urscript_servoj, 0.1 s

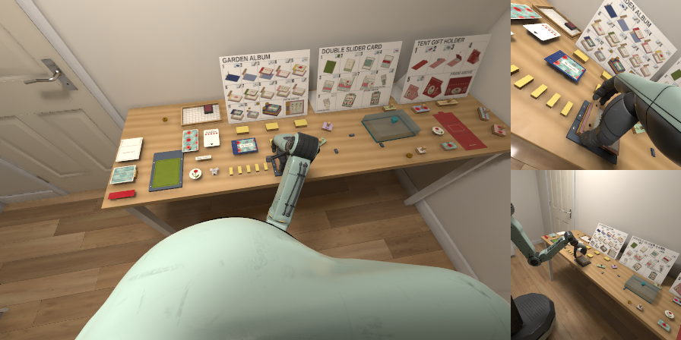R joints 42 14 119 19 -99 -23, 514 -275 58, 2 -1 -100, 98 -17 2, 78, tips 19 8 149, 31 105 150, 8 104 150, -13 52 67. Torso joints 553. Base. Head -19 58. Camera 96 -23 720, 51 -18 -84, -33 -94 0
servoj([0.7265, 0.2385, 2.0811, 0.3308, -1.7224, -0.4016])
rq_move(83)
set_thumb([0.019, 0.008, 0.149])
set_index([0.031, 0.105, 0.150])
set_middle([0.008, 0.104, 0.150])
set_ring([-0.013, 0.052, 0.067])
set_torso([0.553])
set_base([0.000, 0.000, 0.0000])
set_head([-0.3354, 1.0046])

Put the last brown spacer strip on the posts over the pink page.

servoj([0.7233, 0.2365, 2.0762, 0.3285, -1.7150, -0.4020])
rq_move(117)
set_thumb([0.020, 0.015, 0.149])
set_index([0.031, 0.102, 0.150])
set_middle([0.008, 0.100, 0.149])
